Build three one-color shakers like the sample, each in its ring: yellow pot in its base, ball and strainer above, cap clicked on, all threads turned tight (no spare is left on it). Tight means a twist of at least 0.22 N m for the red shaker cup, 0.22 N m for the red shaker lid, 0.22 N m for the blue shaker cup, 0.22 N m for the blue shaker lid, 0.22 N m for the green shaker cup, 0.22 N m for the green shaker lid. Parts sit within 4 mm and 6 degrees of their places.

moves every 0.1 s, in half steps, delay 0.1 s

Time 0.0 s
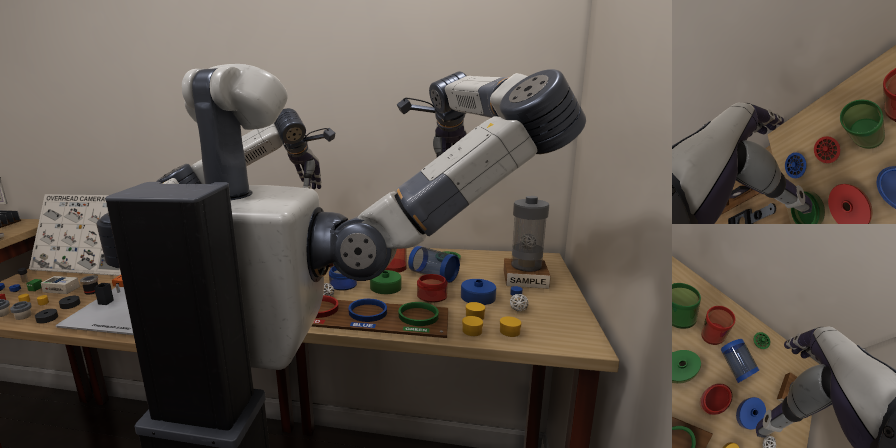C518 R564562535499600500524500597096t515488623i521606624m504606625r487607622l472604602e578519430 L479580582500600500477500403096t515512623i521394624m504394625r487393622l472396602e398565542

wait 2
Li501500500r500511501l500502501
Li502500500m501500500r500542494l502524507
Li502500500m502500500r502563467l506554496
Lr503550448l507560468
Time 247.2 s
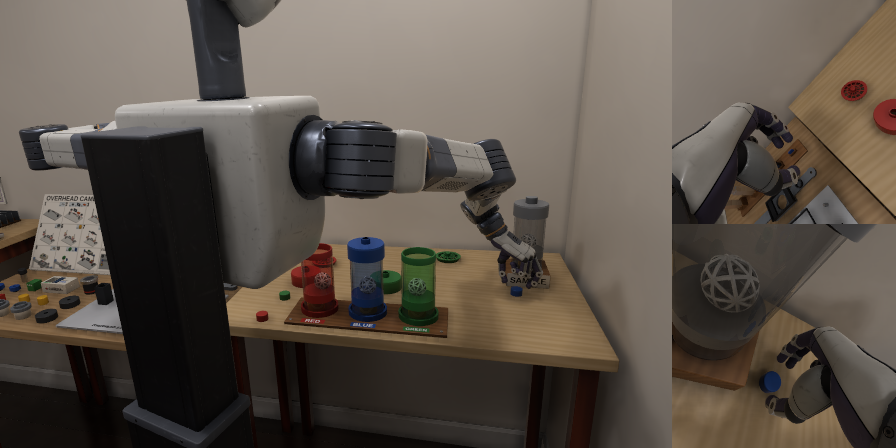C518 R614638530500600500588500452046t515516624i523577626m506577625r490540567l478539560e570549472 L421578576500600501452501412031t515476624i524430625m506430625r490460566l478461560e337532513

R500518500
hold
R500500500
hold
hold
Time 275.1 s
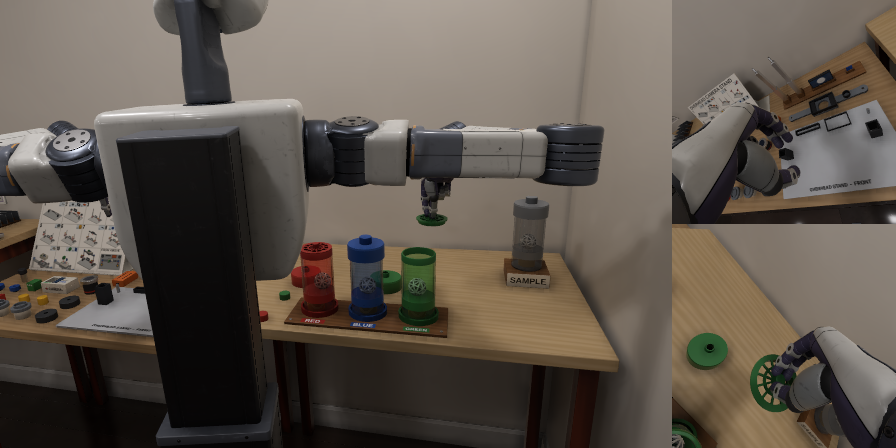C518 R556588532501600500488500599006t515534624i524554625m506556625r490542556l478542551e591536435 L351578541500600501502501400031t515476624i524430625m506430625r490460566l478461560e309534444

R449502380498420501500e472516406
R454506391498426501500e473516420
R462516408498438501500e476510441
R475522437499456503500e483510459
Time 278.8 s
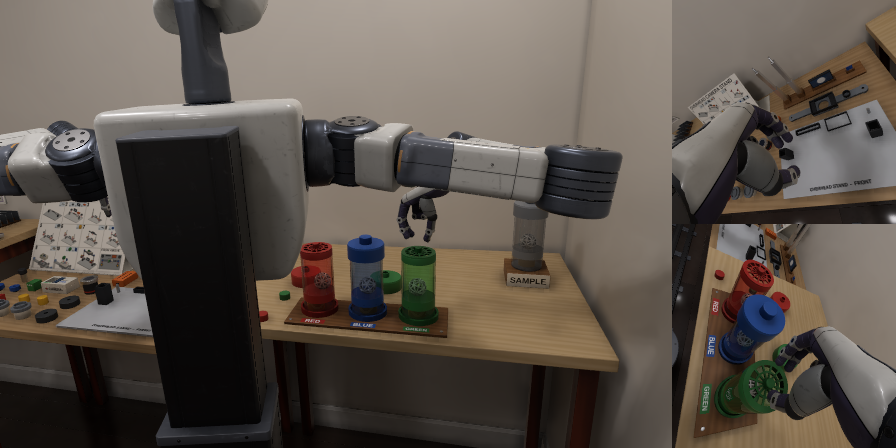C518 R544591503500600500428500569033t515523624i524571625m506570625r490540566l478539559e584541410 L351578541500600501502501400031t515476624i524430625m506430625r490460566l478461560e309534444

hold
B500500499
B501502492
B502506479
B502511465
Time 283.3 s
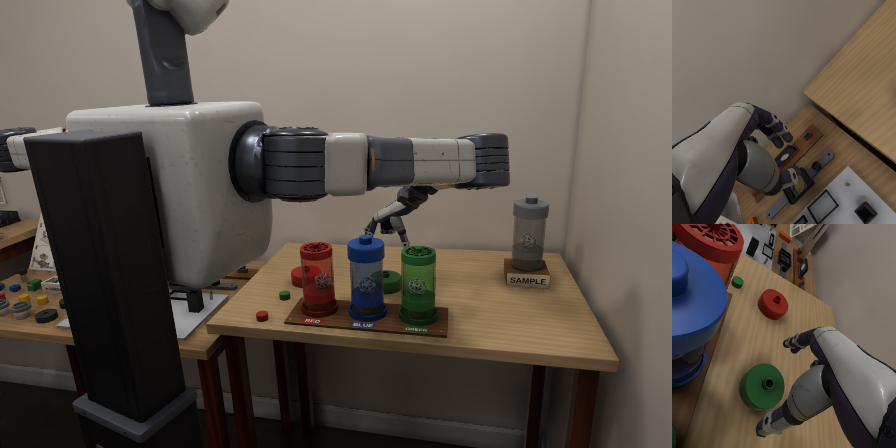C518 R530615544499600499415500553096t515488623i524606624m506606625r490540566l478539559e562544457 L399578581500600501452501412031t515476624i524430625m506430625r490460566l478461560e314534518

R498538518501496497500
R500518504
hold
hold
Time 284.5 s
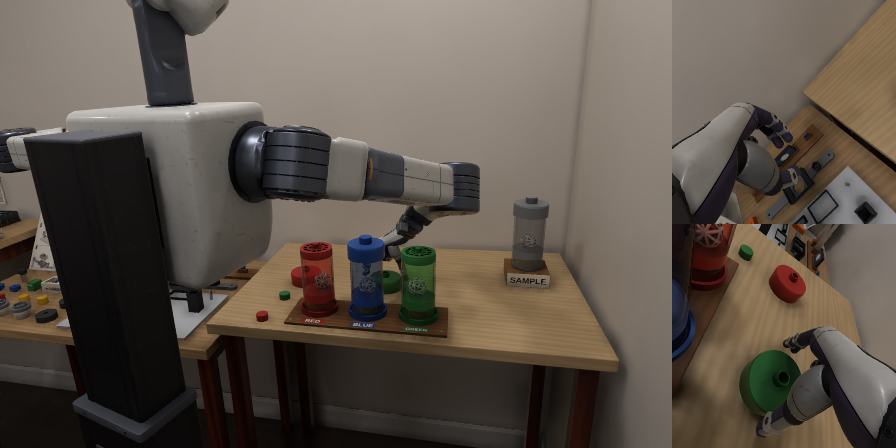C518 R529636549500600500413500548096t515488623i524606624m506606625r490540566l478539559e554557466 L399578582500600501452501412031t515476624i524430625m506430625r490460566l478461560e314534518

R499508498500500500500e498504501
hold
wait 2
Rt500510502i500495501m500495500
hold
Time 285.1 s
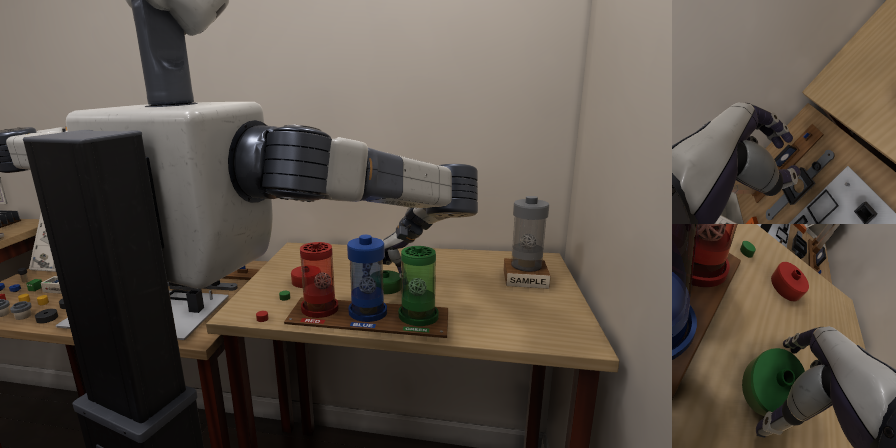C518 R529638549500600500412500548096t515488623i524606624m506606625r490540566l478539559e554558466 L399578581500600501452501412031t515476624i524430625m506430625r490460566l478461560e314534518

Ri500494501m500495500
Rt500505500i500495500m500495500
Ri500495500m500495500
Rt500498500i500501500m500495500
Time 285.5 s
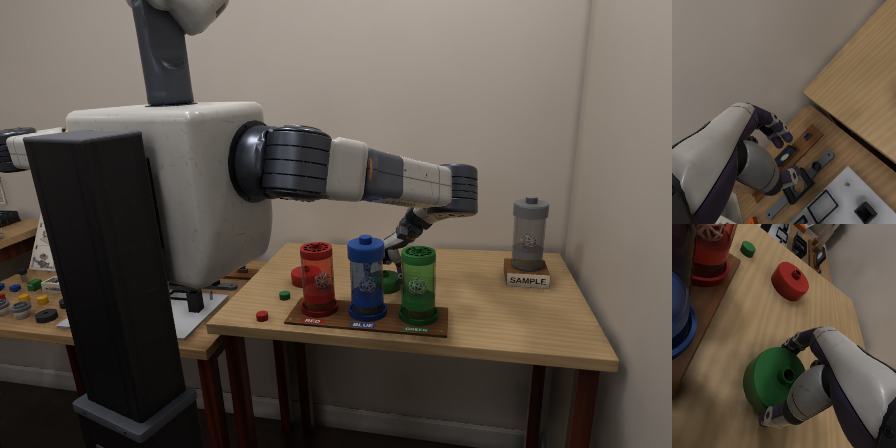C518 R529638549500600500412500548086t515498625i523598626m506600625r490540566l478539559e554558466 L399578581500600501452501412031t515476624i524430625m506430625r490460566l478461560e314534518

Rt500502500i500499500m500499500
Rt500516501i500493501m500495500r500500498l501500499
Rt501530500i499486501m500489500r500500497l501500497
Rt502536498i499482501m500483499
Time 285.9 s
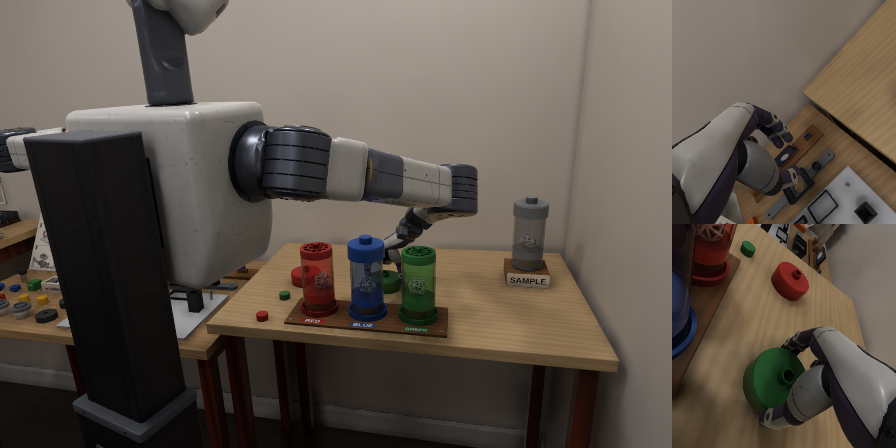C518 R529638549500600500413500548084t515499624i524597625m506598625r490540566l478539559e554558466 L399578581500600501452501412031t515476624i524430625m506430625r490460566l478461560e314534518

R500492500r500500497l501500497
R500480500500498500500t502535497i499481501m500482499r500500497
R503458497500492500500l501500498
R506432487500482500500r500500497l500500498
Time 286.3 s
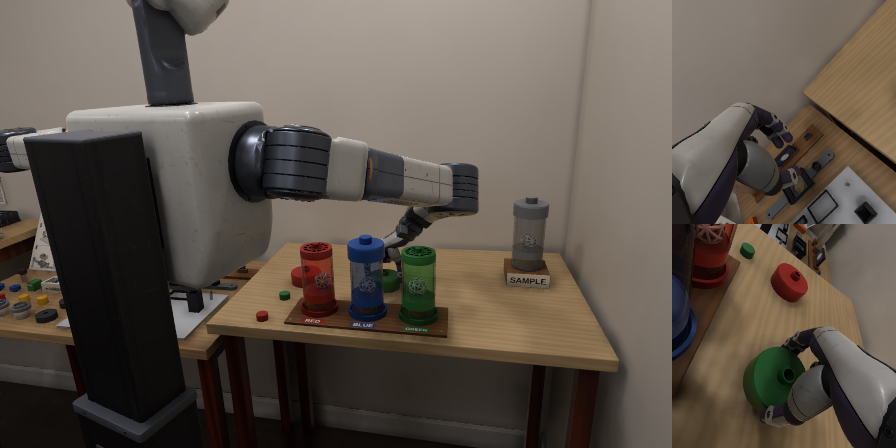C518 R529636549500600500412500548081t515501625i524596625m506597625r490540562l479540555e554557466 L399578581500600501452501412031t515476624i524430625m506430625r490460566l478461560e314534518

R509406478500470500500e521450488
R509390467500456500500r500501497l500500498e520442491
R511382462498446501500e514440493
R513378459498442501500e510446498
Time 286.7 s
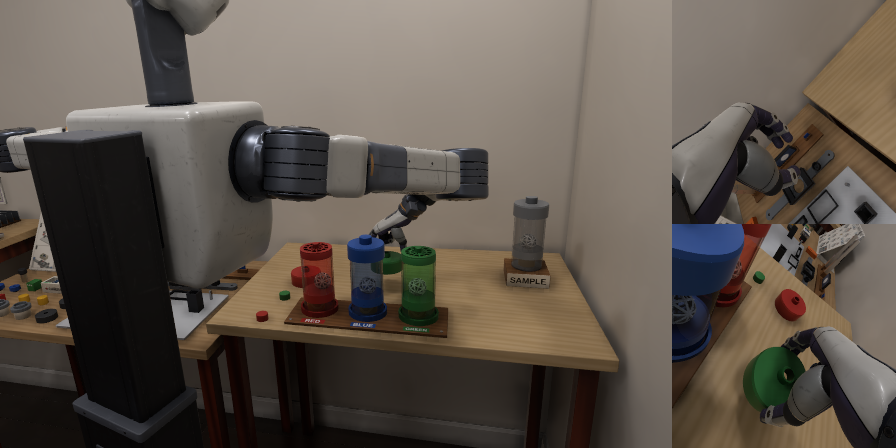C518 R530619545501600501405500530081t515501625i524596625m506597625r490540559l479540553e558548464 L399578581500600501452501412031t515476624i524430625m506430625r490460566l478461560e314533518

R516378458498440501500r500501498l500501499e506444500
R514382457498438501500e501444504
R514400452498434501500e498452507
R517424447498428501500r499502499l500501499e496464508
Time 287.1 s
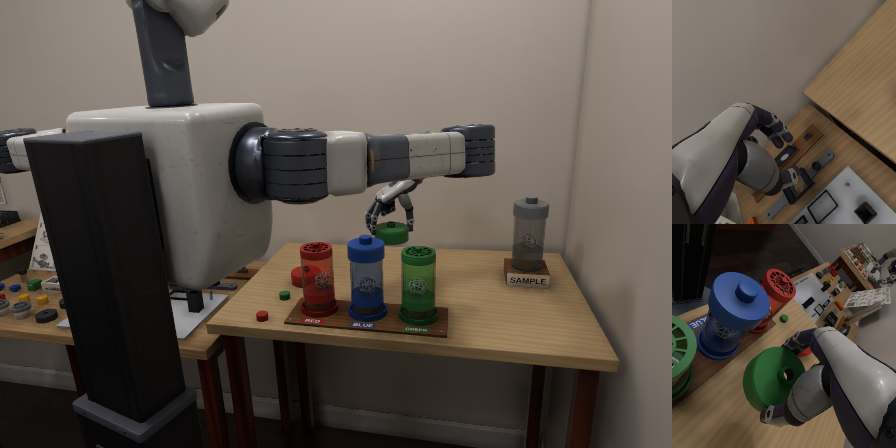C518 R533595537500600501401500490081t515501625i524596625m506597625r490541557l478540552e560537463 L399578581501600501452501412031t515476624i524430625m506430625r490460566l478461560e314534518

R520456439497422499500e498474505
R521480437497418499500
R522494432497414499500e505486490
R523502430498412501500e505462490
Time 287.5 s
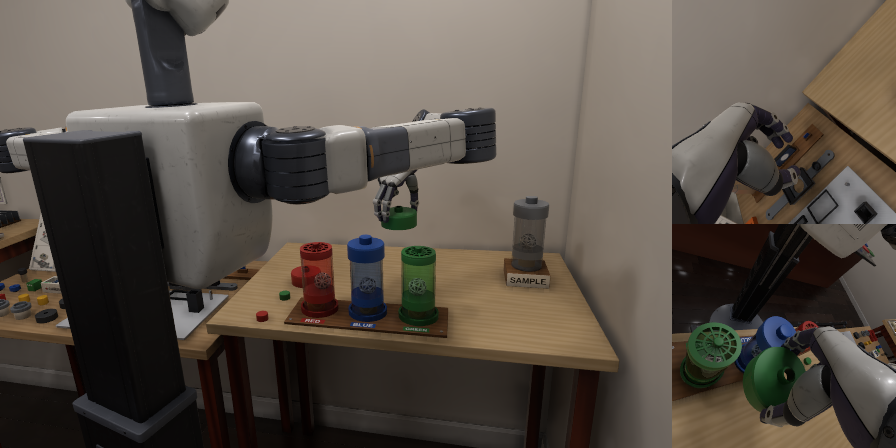C518 R537584525501600501419501441081t515501625i524596625m506597625r490543556l478541551e560531463 L399578581500600501452501412031t515476624i524430625m506430625r490460566l478461560e314534518

R523502430498412501500e503438486
R523502430497414499500e506444476
R520506437497422499500e509468473
R517516447498434501500e508476476
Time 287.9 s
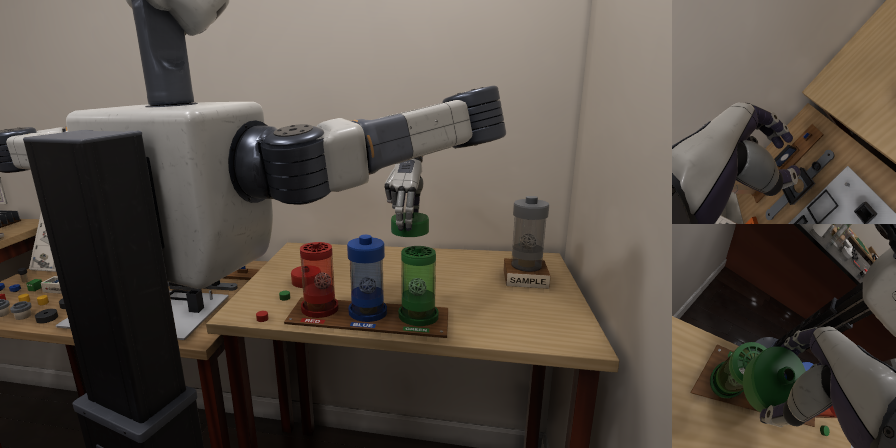C518 R541584511500600501467501406081t515501625i524596625m506597625r490543556l478541551e561522459 L399578581500600501452501412031t515476624i524430625m506430625r490460566l478461560e314534518

R512524464498454501500e503482486
R508524482498476501500e500490496
R502518495
hold
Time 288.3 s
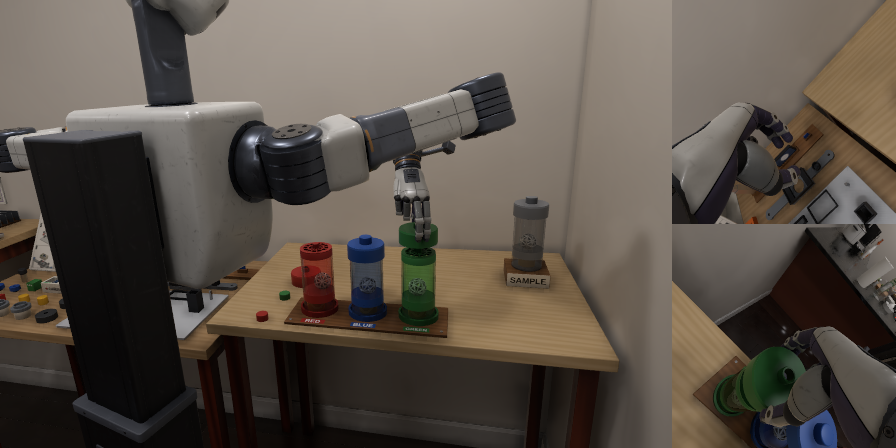C518 R544588503500600500501500400081t515501625i524596625m506597625r490543556l478541551e563518455 L399578581500600501452501412031t515476624i524430625m506430625r490460566l478461560e314534518

R500504500
hold
hold
R500508500
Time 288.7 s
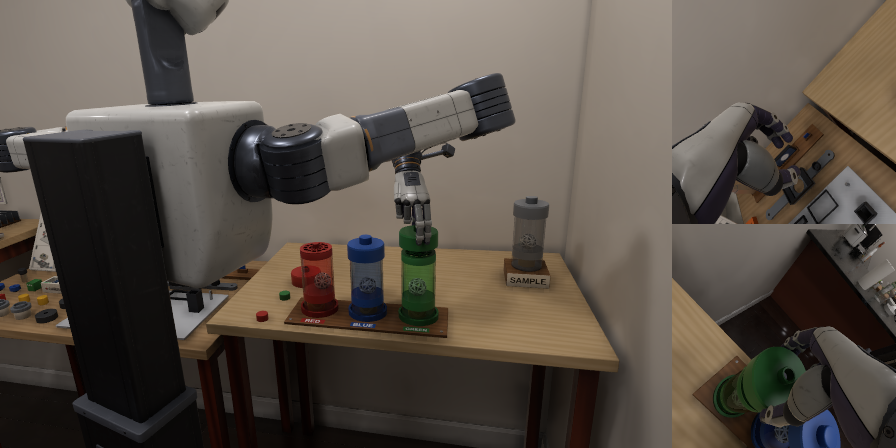C518 R544590503500600500502500400081t515501625i524596625m506597625r490543556l478541551e563519455 L399578581500600501452501412031t515476624i524430625m506430625r490460566l478461560e314533518

R501516502
R501530502
R501538502
R500532500
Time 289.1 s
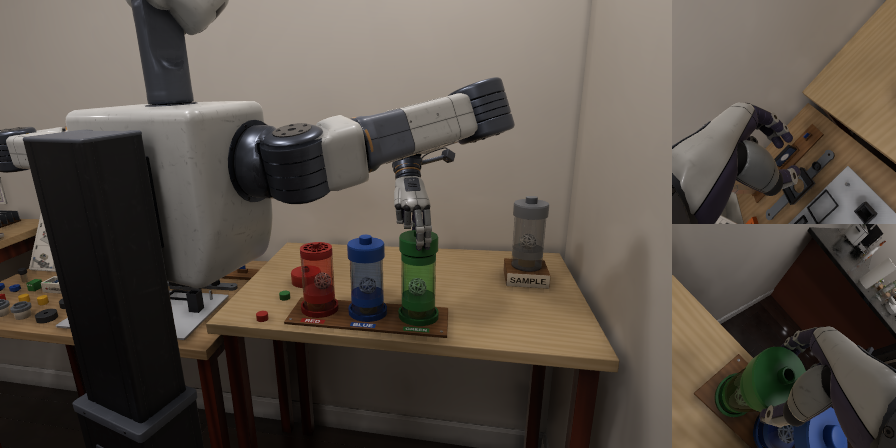C518 R544594503500600500502500400081t515501625i524596625m506597625r490543556l478541551e563520456 L399578581500600501452501412031t515476624i524430625m506430625r490460566l478461560e314533518

R500522500
hold
hold
R500508500
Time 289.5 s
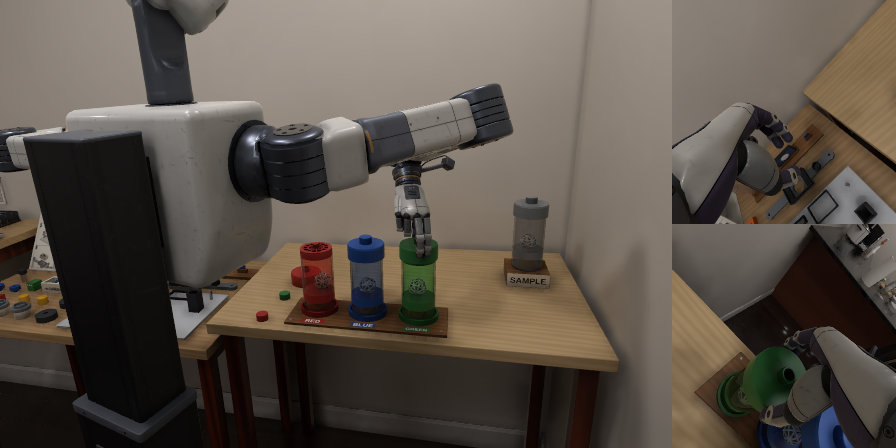C518 R544597503500600500502500400081t515501625i524596625m506597625r490543556l478541551e562523457 L399578581500600501452501412031t515476624i524430625m506430625r490460566l478461560e314533518

R500514500500506500500
R500514500500544500500e504506492
R502514499500586500500e511516479
R502514499500610500500e519518459
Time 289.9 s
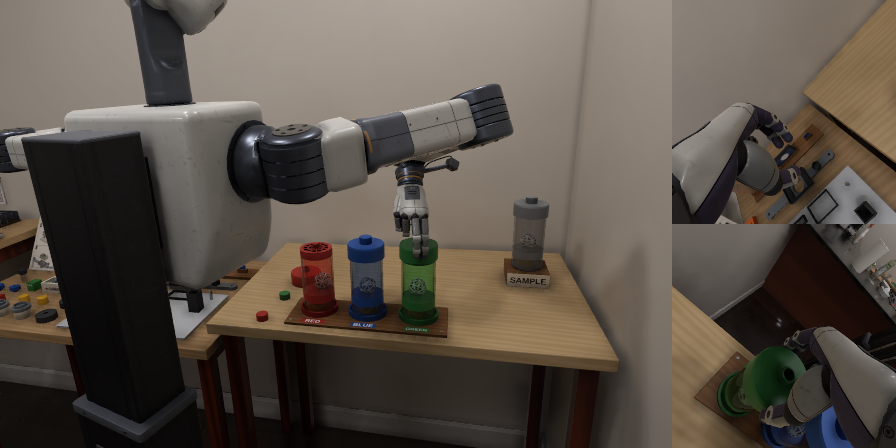C518 R544598503501600500483500402081t515500625i525596625m507597625r490543556l478541551e563523456 L399578581501600501452501412031t515476624i524430625m506430625r490460566l478461560e314533518

R502514499501616502500e523516447
R501514497501616502500e526516431
R501514497501618502500e527514416
R501514497500616500500e524512408
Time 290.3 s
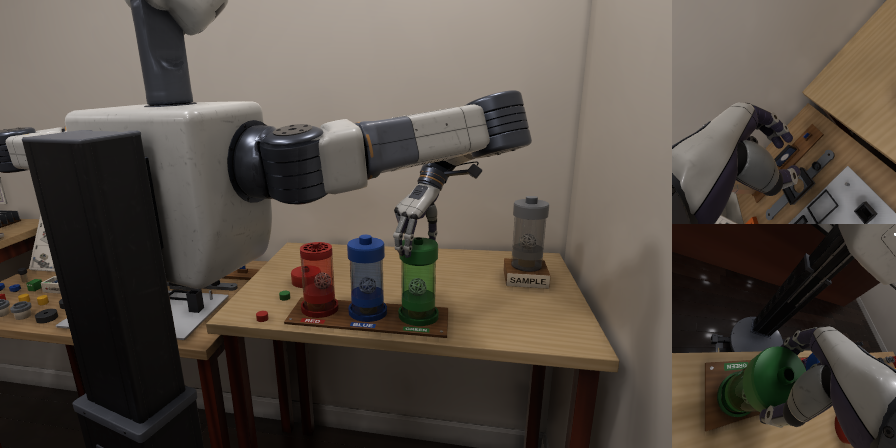C518 R544598503500600500418500443081t515500624i524596625m507596625r490543556l478541551e567525447 L399578581501600501452501412031t515476624i524430625m506430625r490460566l478461560e314534518

R501512497500618500500e520506397
R501512497502616499500e514504393
R499512498503616501500e507506393
R499512498501616502500e501502393
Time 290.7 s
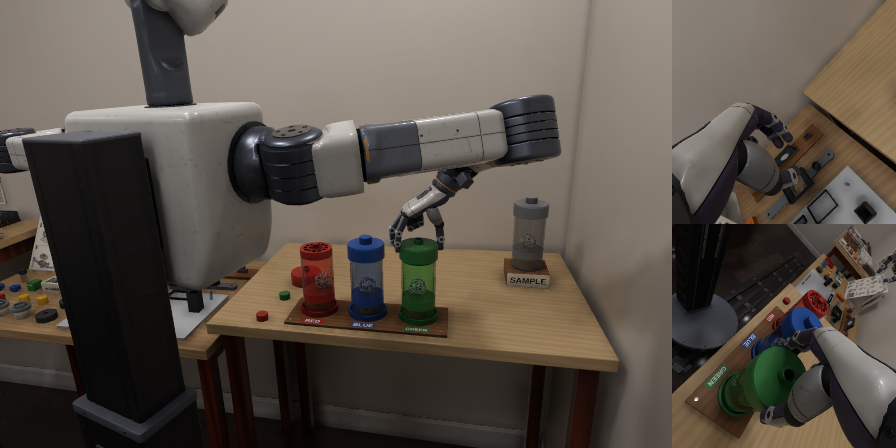C518 R545598503501600500402501520081t515500624i524596625m507596625r490543556l478541551e571526428 L399578581501600501452501412031t515476624i524430625m506430625r490460566l478461560e314534518

R499512498500610500500e496502408
R499512498500598500500e493498428
R499512498500582500500t504536497i497482501
R499512498500572500500
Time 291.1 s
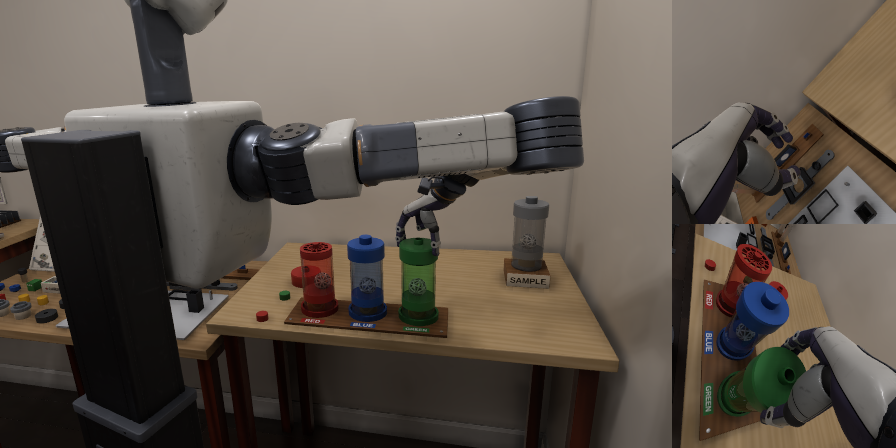C518 R544598503500600500440500580081t514500624i524596625m507596625r490543556l478541551e570526409 L399578581501600501452501412031t515476624i524430625m506430625r490460566l478461560e314533518

R497512499500570500500e495510470
R497512499500570500500e497516480
R497512499500572500500
R497512499498574501500
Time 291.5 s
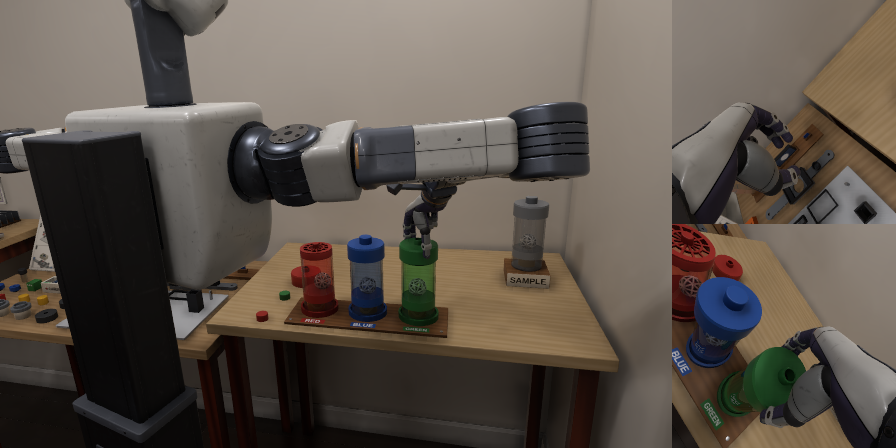C518 R544598502501600500484500599081t515500624i523596625m506596625r490543556l478541551e569527403 L399578581501600501452501412031t515476624i524430625m506430625r490460566l478461560e314534518

R497512499499578503500
R498510501501582502500
R498510501500590500500
R498510501500604500500e510490597
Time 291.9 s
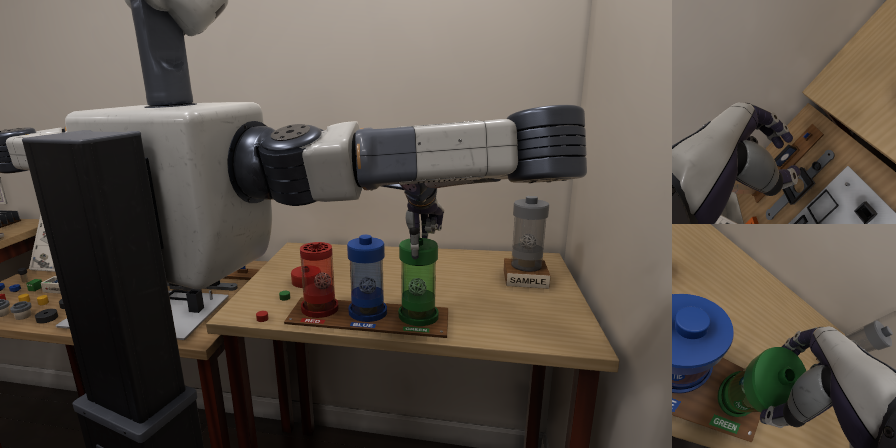C518 R544598503500600500537500593081t515500624i523596625m506597625r490543556l478541551e570528405 L399577581501600501452501412031t515476624i524430625m506430625r490460566l478461560e314534518

R498510501500612500500e506490619
R498510501500616500500e496496634
R499510503498618501500e488504635
R499510503497618499500e482506626
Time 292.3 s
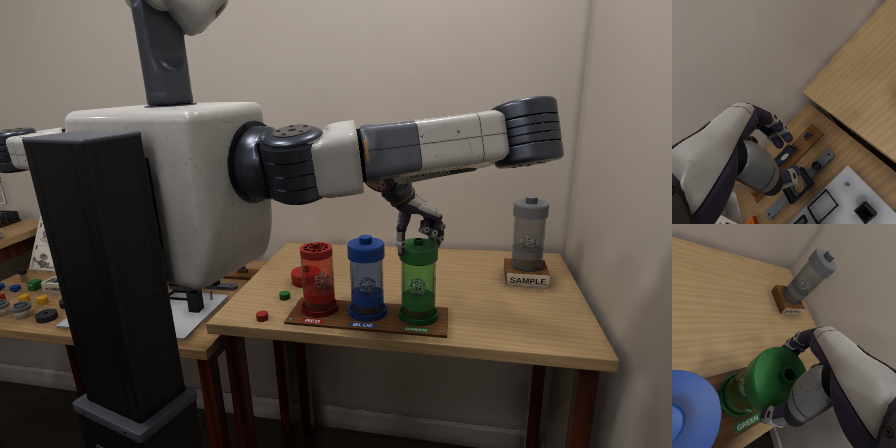C518 R544598503499600501591500541081t515501624i523596625m506597625r490543556l478541551e571527426 L399578581500600501452501412031t515476624i524430625m506430625r490460566l478461560e314534518

R501510502497618499500e478516608
R501510502498616501500t502535497i499481501e472504593
R500508500498592501500e477486566
R498508501497550499500e485484540
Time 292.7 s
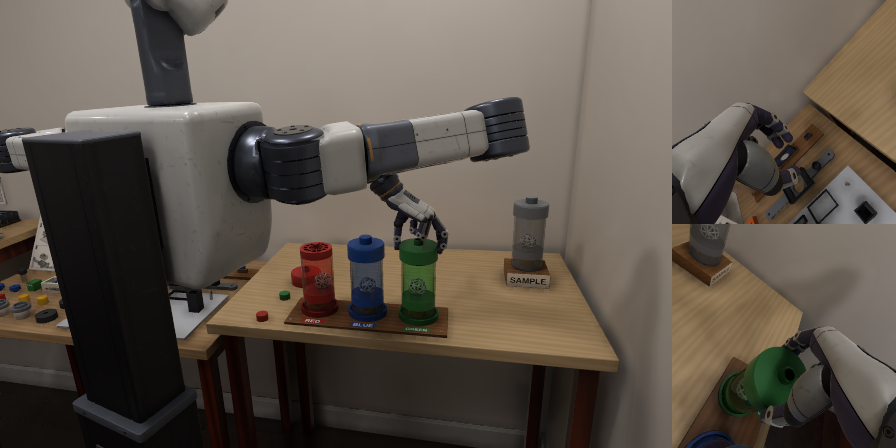C518 R544598503500600501593500464081t515501624i523596625m506597625r490543556l478541551e567528447 L399578581500600501452501412031t515476624i524430625m506430625r490460566l478461560e314534518

hold
hold
hold
R500504500t502526499i498486501m501487500
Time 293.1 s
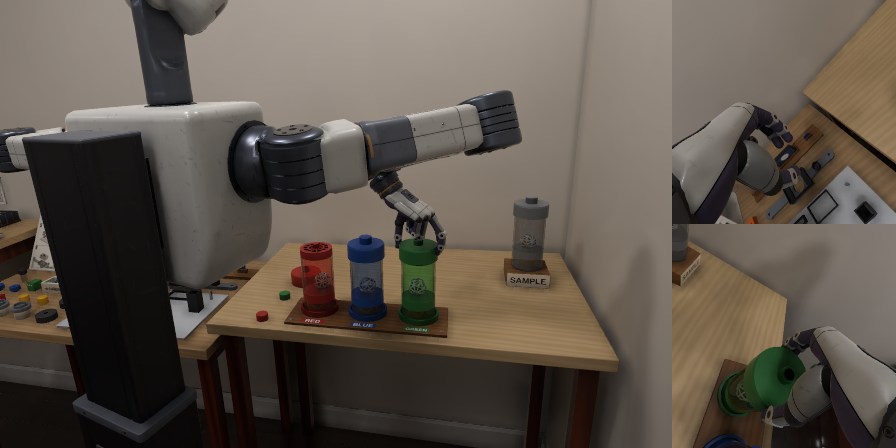C518 R544598503501600500588500452081t515501624i524596625m506597625r490543556l478541551e565525452 L399578581500600501452501412031t515476624i524430625m506430625r490460566l478461560e314534518

R500500500t500509501i499495501m500495501e500490500
Rt500499500i500501500m500501500e497486503
R500500500t500497500i500503500m500503500
Rt500496500i500501501m500505500
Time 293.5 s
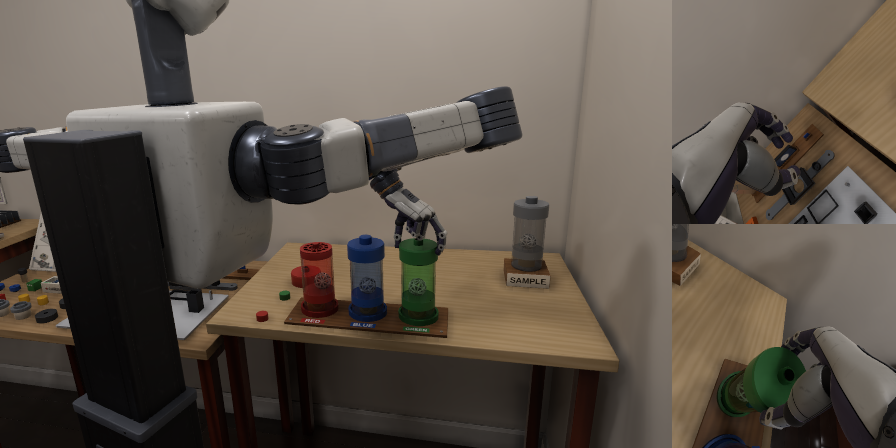C518 R544598503500600500588500452085t515498624i524598625m506598625r490543556l478541551e565524452 L399578581500600501452501412031t515476624i524430625m506430625r490460566l478461560e314534518

Rt500488498i500505500m500509500r500498504l500499504
Rt500491499i500505499m500506500r500499504l500499503
R500500500500494500500i500505499r500498507l501498506e501490497
R500500500501458502500r500500504l501500503e504478482
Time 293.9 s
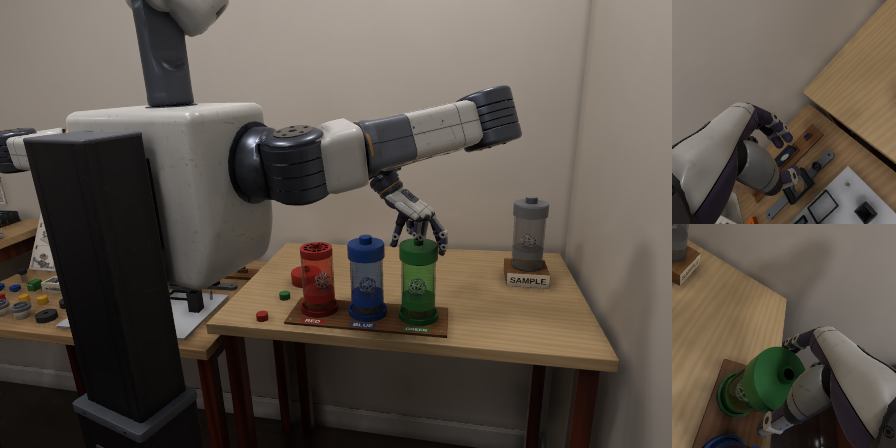C518 R544598503500600500588500452096t515488623i524603625m506606625r490542559l478540554e565523452 L399578581500600501452501412031t515476624i524430625m506430625r490460566l478461560e314534518

R499498498501418502500r500501503l500501503
R499500496500396500500r500500502l500500502
R499498496500390500500r500500502
R499500496500388500500
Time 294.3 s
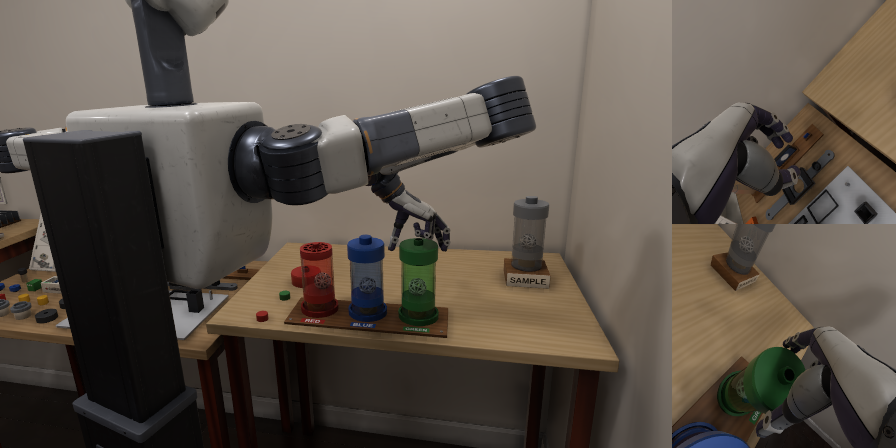C518 R544598503500600500600500506096t515488623i524605624m506606625r490542564l478540558e567520444 L399578581501600501452501412031t515476624i524430625m506430625r490460566l478461560e314534518

R499500498502388499500r500499501l501500501
R499500498502390499500
R501500497500392500500r500499501l501500501
R503500497500400500500
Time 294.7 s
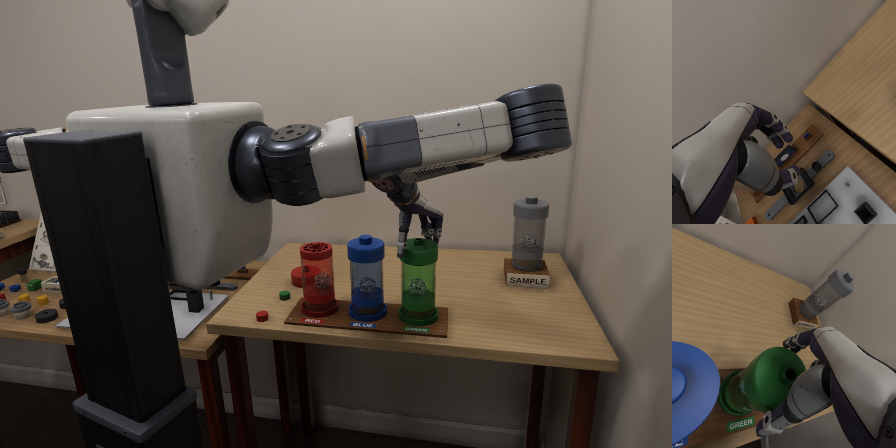C518 R543598503500600499566501575096t515488623i524605624m506606625r490541565l479540559e571523421 L399578581501600501452501412031t515476624i524430625m506430625r490460566l478461560e314534518

R504500499501406502500
R502500499501414502500
R503500501503424501500e493496470
R505500502503432501500
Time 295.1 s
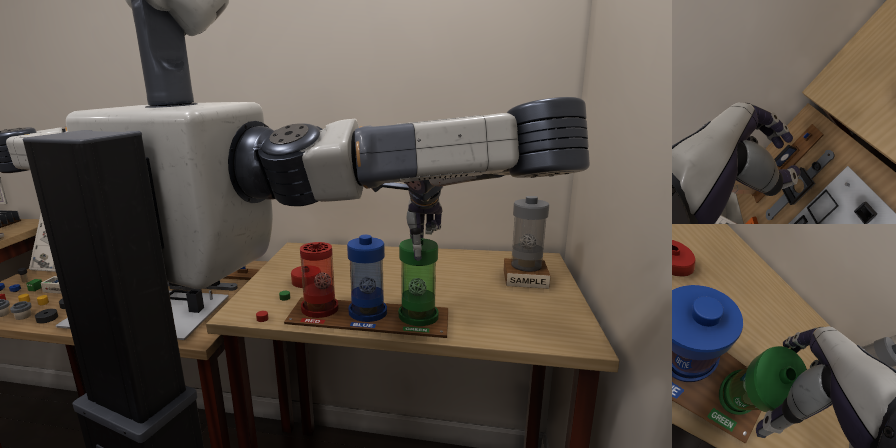C518 R544598502500600499509501600096t515488623i524606624m506606625r490540566l479539560e569526404 L399578581501600501452501412031t515476624i524430625m506430625r490460566l478461560e314534518

R505500502501434502500e500506496
R504500500500432500500e503522503
R502500499500432500500
R502500499500428500500
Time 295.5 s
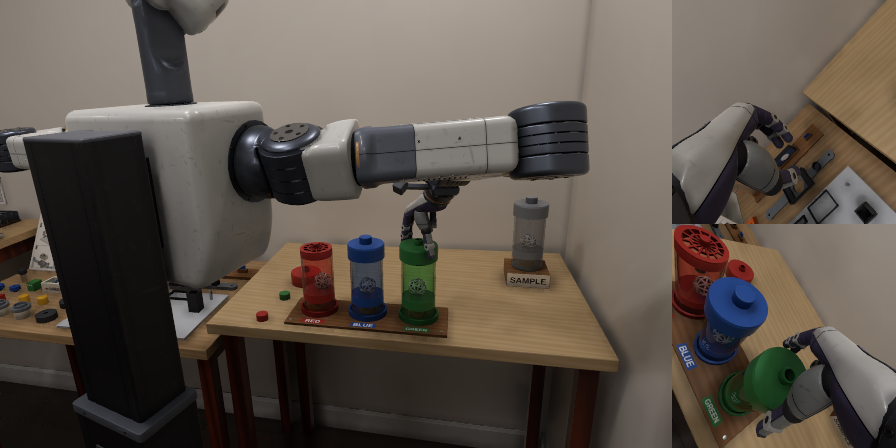C518 R544598502500600499463501593096t515488623i524605624m506606625r490540566l479539560e569527403 L399578581500600501452501412031t515476624i524430625m506430625r490460566l478461560e314533518

R501500502500420500500
R501500502500408500500
R499500503501400502500
R501500502501394502500
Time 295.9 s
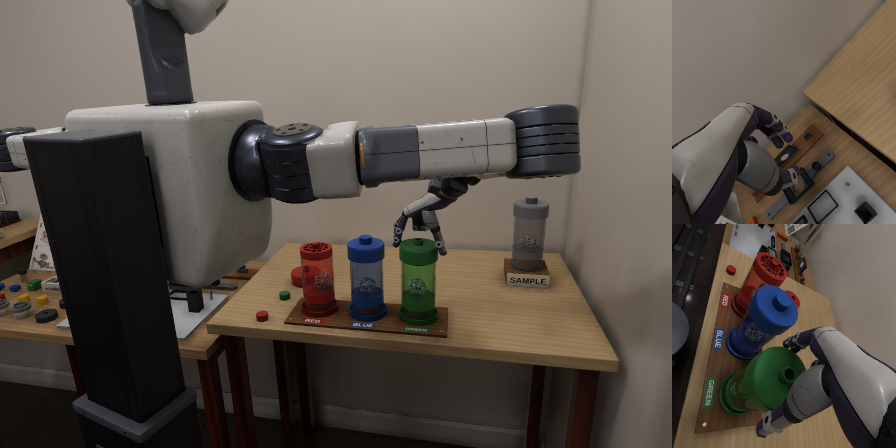C518 R545598502501600500418501557096t515488623i524606624m506606625r490540566l479539560e571528411 L399578581500600501452501412031t515476624i524430625m506430625r490460566l478461560e314533518

R501500504500390500500e498496599
R501500504500388500500
R501500504499388498500
R499500503499388498500e482498596
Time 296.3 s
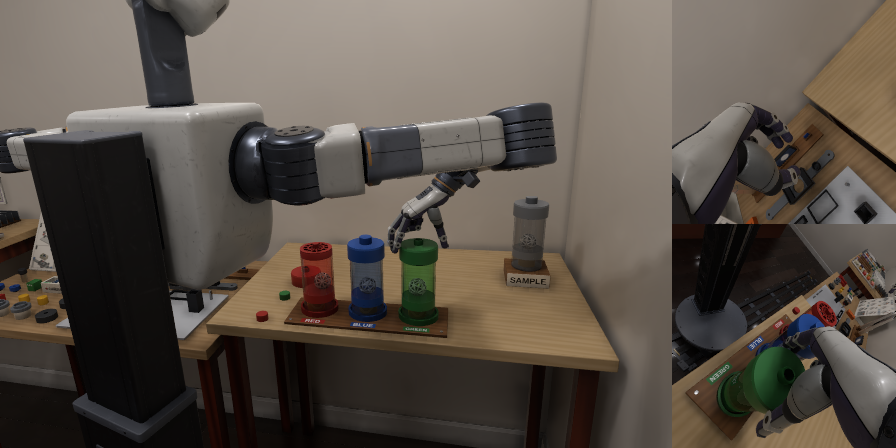C518 R545598503499600501401500485096t515488623i524606624m506606625r490540566l479539560e571529430 L399578581500600501452501412031t515476624i524430625m506430625r490460566l478461560e314534518

R501500502499390498500
R500500500499392498500e477488577
R500502500497420499500
R501500502499462498500
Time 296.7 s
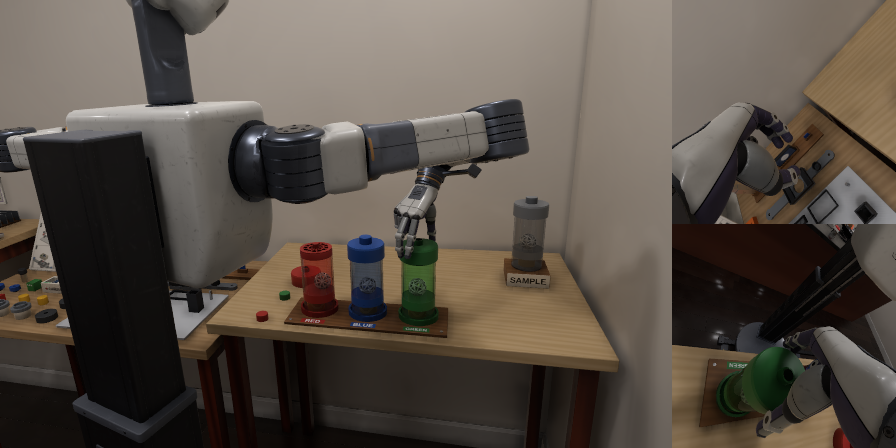C518 R544598503499600501438500421096t515488623i524606624m506606625r490540566l479539560e567528448 L399578581500600501452501412031t515476624i524430625m506430625r490460566l478461560e314533518

R502502499499490498500
hold
hold
Rt500509501i500492501m500495500
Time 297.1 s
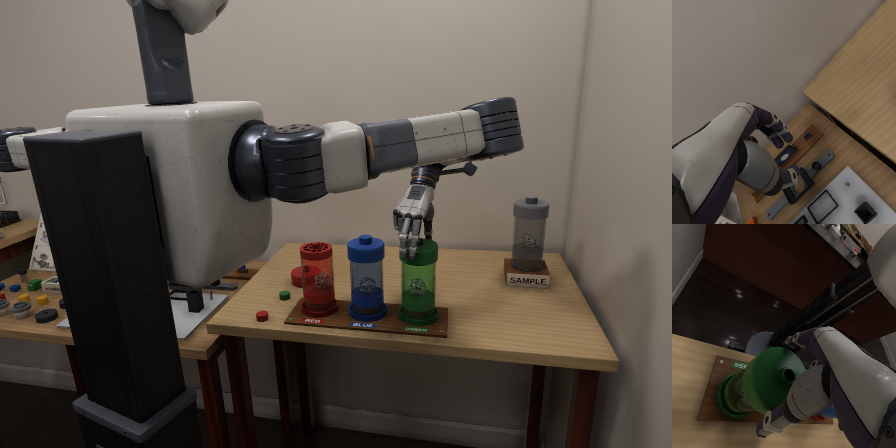C518 R545598503500600500446500416096t515488623i524606624m506606625r490540566l479539560e566528451 L399578581500600501452501412031t515476624i524430625m506430625r490460566l478461560e314533518

hold
Rt500508501i500493501m500495500
Rt500506500i500495500m500495500
Rt500506500i500501500m500495500
